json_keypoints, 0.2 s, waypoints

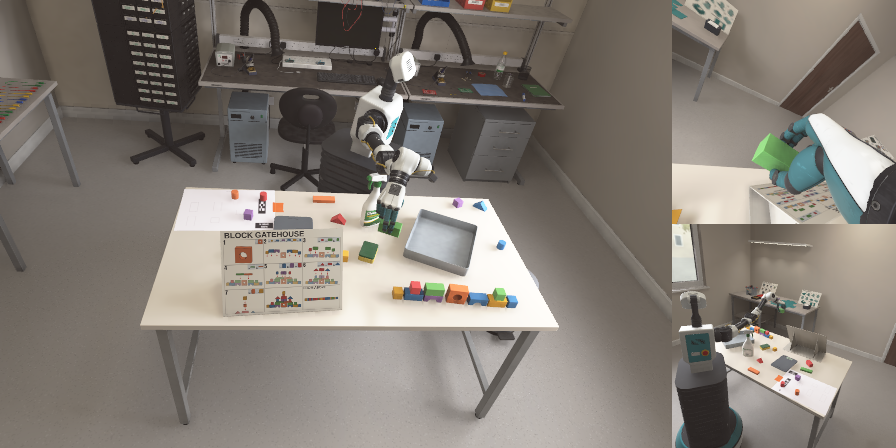R 441 -802 364, 4 -24 -97, 18 -95 25, 31, tips 15 21 125, 23 68 126, 6 67 126, -10 42 56, -22 42 51. Base. Camera 768 -1874 1256, -34 70 -63, 86 50 10
{"arm": {"points": [436.1, -772.8, 480.5, 436.7, -777.3, 357.9, 445.8, -826.3, 370.5], "thumb": [14.9, 21.0, 124.6], "index": [23.3, 67.5, 125.7], "middle": [6.4, 67.4, 125.5], "ring": [-10.3, 42.3, 55.8], "little": [-21.8, 41.6, 50.7]}, "base": [0.0, 0.0, 0.000]}

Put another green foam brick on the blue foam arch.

{"arm": {"points": [436.0, -772.1, 481.0, 438.2, -783.8, 360.2, 444.7, -818.6, 369.2], "thumb": [15.9, 33.9, 122.4], "index": [23.1, 62.6, 124.0], "middle": [6.2, 60.9, 123.6], "ring": [-10.5, 42.6, 55.6], "little": [-21.3, 41.6, 50.7]}, "base": [30.5, 9.1, 0.115]}
